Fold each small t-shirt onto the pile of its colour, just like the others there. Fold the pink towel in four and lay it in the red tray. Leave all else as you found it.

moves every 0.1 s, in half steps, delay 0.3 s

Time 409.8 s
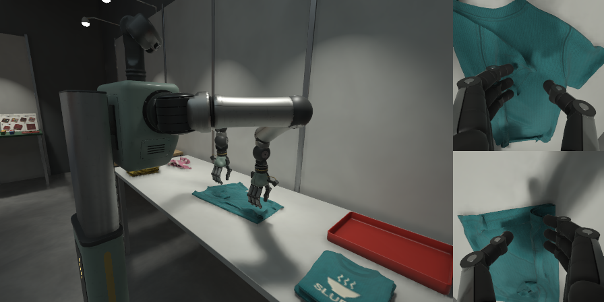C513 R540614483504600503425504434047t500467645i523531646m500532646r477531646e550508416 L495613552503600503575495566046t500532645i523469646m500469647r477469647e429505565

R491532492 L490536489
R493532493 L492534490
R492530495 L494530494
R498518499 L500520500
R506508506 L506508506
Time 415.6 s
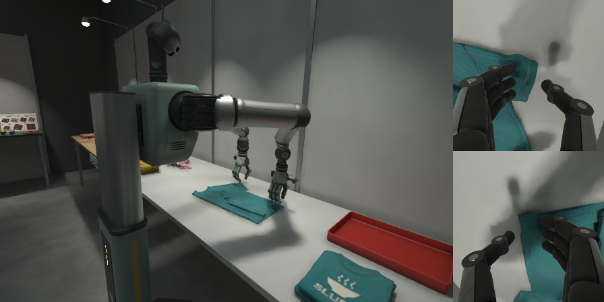C513 R569623511500600500425500434038t500471645i523526646m500527646r477526646e560514446 L526623585500600500590500543036t500527645i523474646m500474647r477475647e462514565

R496516502502498501500t500501500 L494516499500502500500
R497508501t500507498i500496499m500496499r500496499 L497506498
Rt500500501i500500501m500499500r500499500
Rt500502500i500499500m500499500r500499500 L497498498
Rt500498501i500502500m500501500r500502500
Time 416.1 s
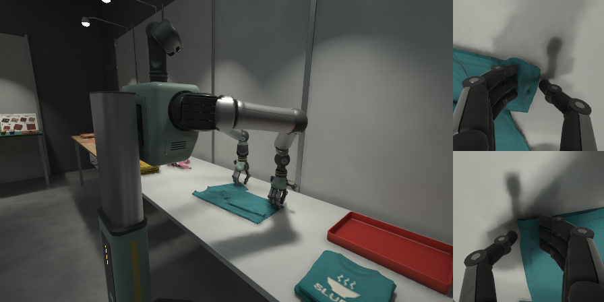C513 R569629511500600500426500433033t500474644i523524646m500524646r477524646e559517448 L526629584500600500591500542032t500525645i523476646m500476647r477476647e462520563

Ri500501500m500501501r500501501
hold
Rm500501500
R498496499
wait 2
R497498501
hold
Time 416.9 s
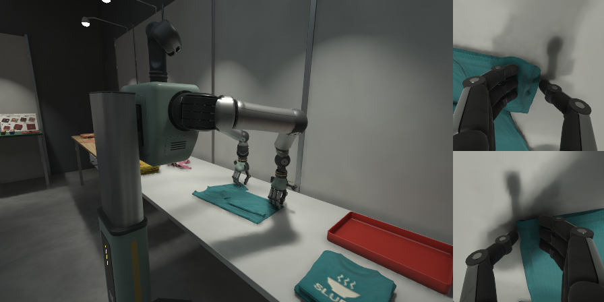C513 R569629511500600500426500433032t500475645i523524647m500524646r477524647e559517448 L526629584500600500591500542031t500525645i523476646m500476647r477476647e462520563

R498500499 L496500500
R498502499 L497502498
R498504499 L497504498
R497504498 L497504498
R497504498 L496504500
